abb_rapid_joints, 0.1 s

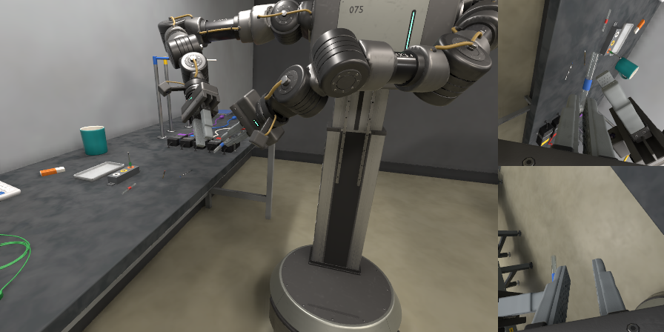R joints 17 86 -37 130 -29 -16 -33, 452 -372 963, 61 40 -69, -27 -71 -65, 26. L joints 66 -20 -66 48 -62 6 -37, 449 -310 966, -29 -78 -55, 11 -60 79, 6. Torso joints 763. Camera 1012 -88 1128, -89 -27 -35, -30 95 2
T_ROB_R: MoveAbsJ [16.9,86.1,-36.6,130.2,-28.8,-15.6,-33.4], vmax, fine, tool0;
T_ROB_R: g_MoveTo 26.0;
T_ROB_L: MoveAbsJ [66.3,-20.3,-65.7,48.0,-61.8,6.5,-37.0], vmax, fine, tool0;
T_ROB_L: g_MoveTo 6.2;
Set_torso [763.5];

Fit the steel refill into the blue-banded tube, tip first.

T_ROB_R: MoveAbsJ [9.6,94.1,-42.9,132.6,-15.7,-21.7,-47.3], vmax, fine, tool0;
T_ROB_R: g_MoveTo 29.0;
T_ROB_L: MoveAbsJ [66.4,-20.3,-65.8,47.8,-61.8,6.5,-37.0], vmax, fine, tool0;
T_ROB_L: g_MoveTo 0.0;
